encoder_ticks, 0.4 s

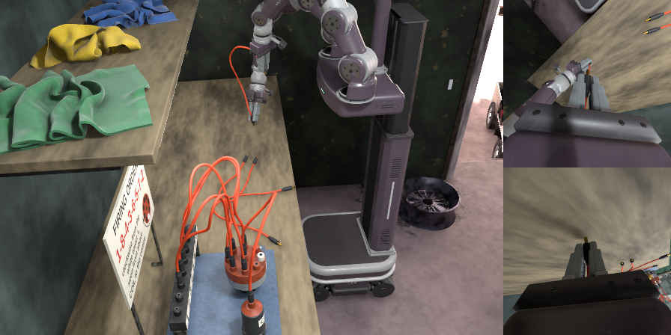R joints 19 41 54 78 83 32 -153, 416 -189 855, 21 48 -85, -81 58 13, 14. L joints -37 28 -12 118 17 38 -25, 363 -87 1142, 1 -24 -97, 75 64 -15, 13. Torso joints 817. Base. Camera 429 1545 1831, 0 -81 -58, -100 4 -6
2264,2518,2659,2938,2995,2410,311,14,1633,2370,1908,3390,2246,2484,1760,13,817,0,0,2048

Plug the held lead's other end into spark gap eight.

2263,2465,2655,2984,2979,2411,332,0,1629,2339,1920,3437,2177,2422,1797,0,817,0,0,2048
